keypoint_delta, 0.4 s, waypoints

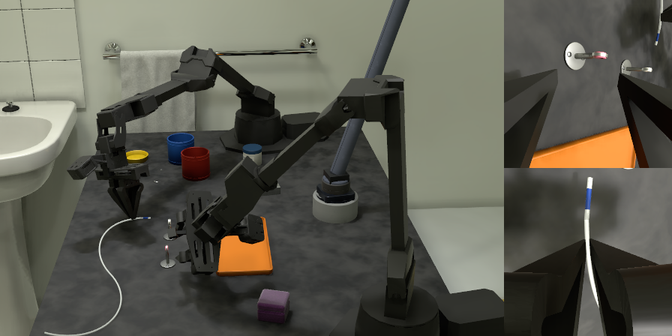R -262 703 1351, 17 95 -27, 68 -31 -66, 2. L -143 693 1200, -46 65 60, -9 -71 70, 40. Camera 760, 0 41 91, 100 1 0

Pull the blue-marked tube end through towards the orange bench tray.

R503510482520482454508478458 L496497505501498502499498502
